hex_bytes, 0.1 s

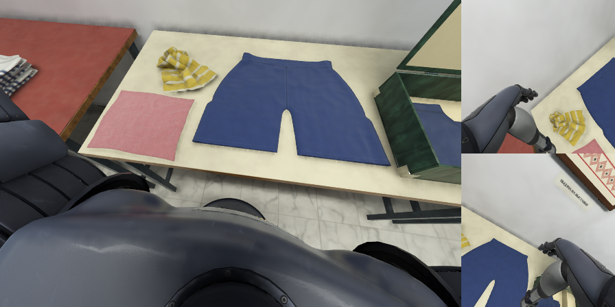R 212 -141 358, 0 100 0, 26 0 97, 96, tips 15 -12 123, 21 106 124, 4 106 125, -13 107 122, -28 104 102. L -164 -59 503, 0 100 0, -26 0 -97, 96, tips 15 12 123, 21 -106 124, 4 -106 125, -13 -107 122, -28 -104 102. Base. Head 15 65. Camera 458, 0 91 42, 100 0 0

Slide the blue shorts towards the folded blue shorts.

8008008008008008000008008008008008008008008008008008008008008008008008008008008008000008008008008008008008008008008008008008008008008158007AA800800
